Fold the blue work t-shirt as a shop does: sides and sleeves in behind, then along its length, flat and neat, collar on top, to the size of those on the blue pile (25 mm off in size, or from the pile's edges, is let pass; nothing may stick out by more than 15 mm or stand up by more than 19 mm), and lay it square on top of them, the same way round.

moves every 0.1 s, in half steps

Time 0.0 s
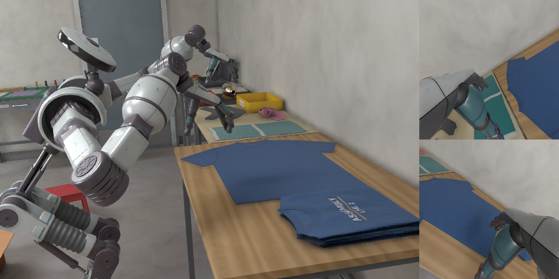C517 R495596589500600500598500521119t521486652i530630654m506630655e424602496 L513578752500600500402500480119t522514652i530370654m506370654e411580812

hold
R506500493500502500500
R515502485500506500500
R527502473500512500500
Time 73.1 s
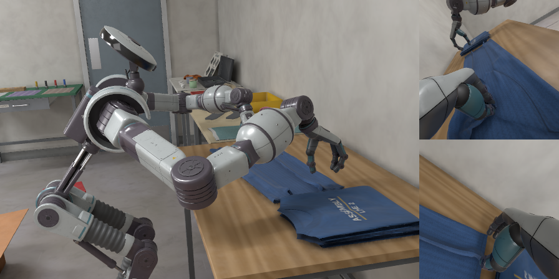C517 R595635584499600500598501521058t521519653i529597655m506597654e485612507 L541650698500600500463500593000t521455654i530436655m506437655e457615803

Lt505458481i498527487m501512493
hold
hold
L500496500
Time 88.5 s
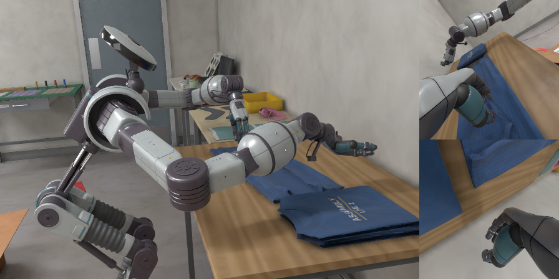C517 R630617573595514473518546587029t522533653i529582654m506582654e482611505 L528631674500600500467500594031t521467653i530416654m506416655e470608795

R491510528540514550500e543488529
R486520522530512552500e542490530
R482530513522508554500e539488529
R477536508517504554500e536490528
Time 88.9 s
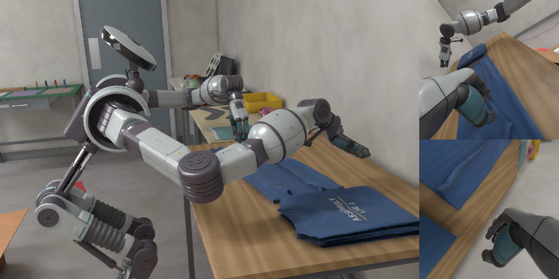C517 R626623578579555473511530595029t522533653i529582654m506582654e491609511 L528631674500600500466500594031t521467653i530416654m506416655e470608795

R471536504512502552500e531492526
R465534505508498549500
R463524505507494545500
R462516508508492542500
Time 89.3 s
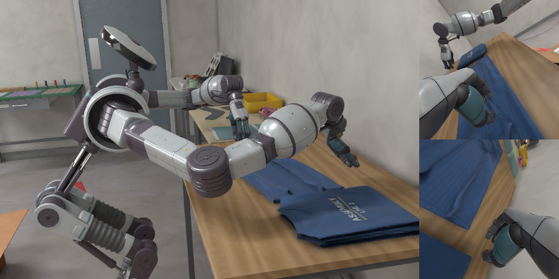C517 R617631580554581479500525597029t522533653i529582654m506582654e497608516 L528631674500600500467500594031t521467653i530416654m506416655e470608795

R462508508507492541500
R460504509507490536500e522488519
R462496508506490534500
R464492507507488530500
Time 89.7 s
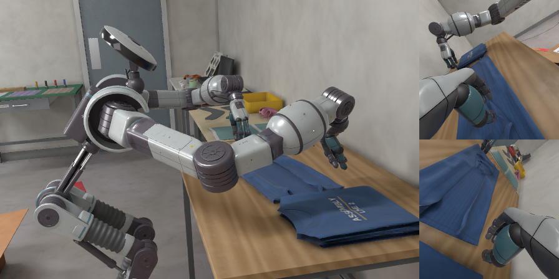C517 R607632582531594487487518598029t522533653i529582654m506582654e501606520 L528631674500600500467500594031t521467653i530416654m506416655e470608795

R466490508508488527500
R470488507507490525500
R474486505505490522500
R477486503504488520500e513488514
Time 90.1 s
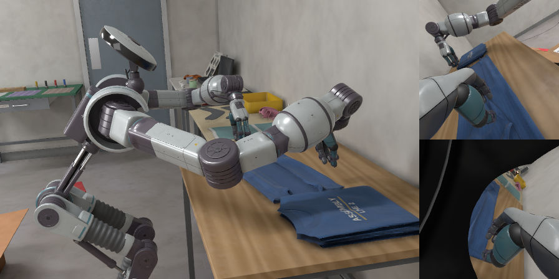C517 R599629585514599495476509597029t522533653i529582654m506582654e505605524 L528631674500600500466500594031t521467653i530416654m506416655e470608795

R479486503505490517500
R481486502504492514500
R486490502503492512500
R488490503504494509500
